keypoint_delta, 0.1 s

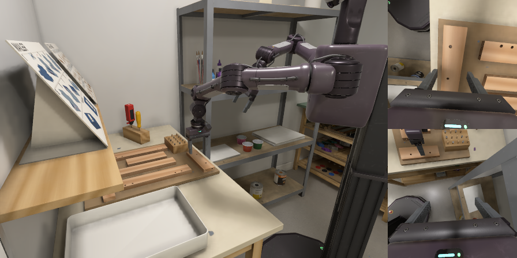R 248 310 1169, -39 91 10, -30 -23 93, 110. L 17 492 993, 1 100 0, -90 1 -44, 72. Base. Camera 574, 0 36 93, 100 1 0

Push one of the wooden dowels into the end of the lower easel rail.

R500500500 L501527501500500500500500500 B500500500
